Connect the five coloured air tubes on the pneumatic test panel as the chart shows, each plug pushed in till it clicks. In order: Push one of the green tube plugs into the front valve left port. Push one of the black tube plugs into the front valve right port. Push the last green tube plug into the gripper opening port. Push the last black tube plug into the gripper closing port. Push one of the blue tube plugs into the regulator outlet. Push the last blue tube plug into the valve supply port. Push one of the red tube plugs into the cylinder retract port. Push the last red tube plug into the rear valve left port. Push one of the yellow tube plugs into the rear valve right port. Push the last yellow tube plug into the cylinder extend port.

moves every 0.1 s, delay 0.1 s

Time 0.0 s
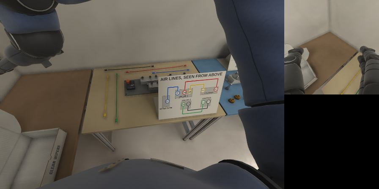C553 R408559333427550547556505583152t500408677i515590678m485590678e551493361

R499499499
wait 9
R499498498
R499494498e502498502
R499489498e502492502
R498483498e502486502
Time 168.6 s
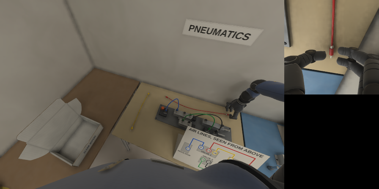C553 R697725364511599497521500598026t500475658i515524660m485524659e692574277

R499511499t500502499i500497499m500498499
R499510498t500499501i500501501m500501501
R500509498
R500506499
Ri500501501
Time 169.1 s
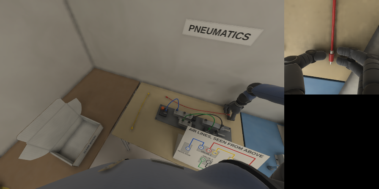C553 R697732364511599498521500598025t500475658i515522658m485523660e691578280

Ri500502502
hold
Rt500504501i500498502m500496500
Ri500497502m500495500
Rt500504501m500495500
Rt500503501i500497502m500495500
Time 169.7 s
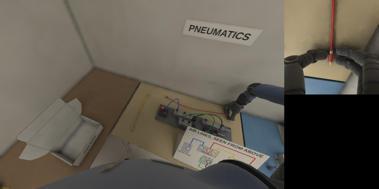C553 R697732365510599498521500598018t500479658i515520659m485520660e691578280

Ri500497502m500495500
Rt500503500i500497501m500495500
Rt500503500i500496501m500495500
Rt500500501m500498500
Rt500498501i500497502m500500499
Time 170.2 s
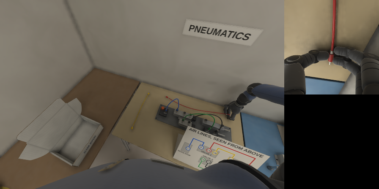C553 R697732365511599498521500598009t500483658i515514659m485514661e691578280

R499500498i500497501
R499498498t500502499i500500501m500496498
R499496498t500509495i500496498m500491496
R499493498t500515492i500491495m500487494
R499490499t500515492i500489494m500487494
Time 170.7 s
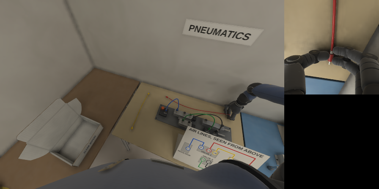C553 R697731364511599498521500598006t500484657i515512659m485512659e691578279

R499488499i500490495
R498488499t500511494i500493497m500489495
R498487499i500492497
R499487499
R499491499t500512494
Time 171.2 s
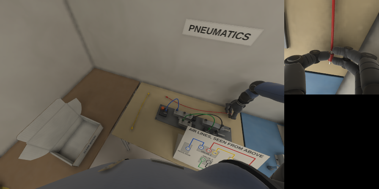C553 R697725364511599498521500598004t500484658i515511659m485512660e692575277

hold
hold
hold
R495485491502500510500
R490472483505500520500
